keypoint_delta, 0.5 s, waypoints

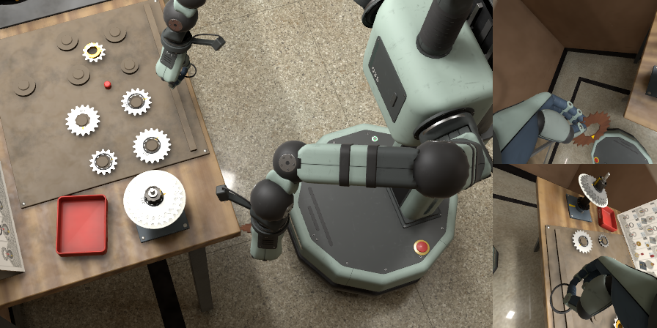R -120 1515 815, 21 94 28, -56 35 -75, 0, tips 14 33 91, 16 43 92, 5 37 54, -8 36 48. L 47 1369 404, 3 87 48, 5 -49 87, 0, tips 12 -34 104, 20 -43 105, 6 -43 105, -8 -37 47. Base. Camera 2453, 1 93 37, 100 -1 0

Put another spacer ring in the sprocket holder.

R499500499504498504499502498t501503498i501495496m500500500r500500500 L500500499499498504499502497t500482493i498507497m498511493r500500500 B614501499
